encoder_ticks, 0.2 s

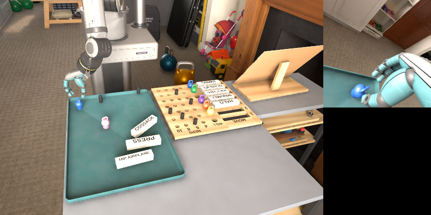R joints 21 35 9 123 126 -52 -25, 335 -166 68, 1 0 -100, -53 -85 0, 36, tips 12 15 105, 18 63 106, 3 64 106. Torso joints 515. Base. Camera 1096 -95 548, -76 26 -60, 29 96 5
2287,2451,2150,3443,3477,1460,1764,36,12,15,105,18,63,106,3,64,106,515,0,0,2048

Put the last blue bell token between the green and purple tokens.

2277,2479,2144,3432,3465,1464,1786,36,12,15,105,18,63,106,3,64,106,515,0,0,2048
